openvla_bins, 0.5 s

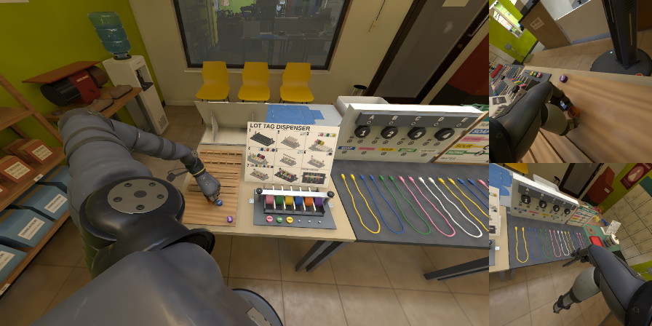R 524 71 173, 0 70 71, 72 -49 49, 96, tips 15 -12 123, 21 106 124, 4 106 125, -13 107 122, -28 104 102. L -156 166 739, 0 70 72, -75 -47 46, 10, tips 15 -29 124, 15 -65 125, 7 -44 71, -10 -40 63, -21 -39 57. Base. Head 46 45. Camera 678, 0 -70 -71

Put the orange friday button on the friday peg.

128 128 128 128 128 128 255 128 128 128 128 128 128 128 128 128 128 128 128 128 128 128 202 122 99 127 118 118 0 128 128 128 128 128 128 128 128 125 128 128 125 128 127 126 128 128 128 128 128
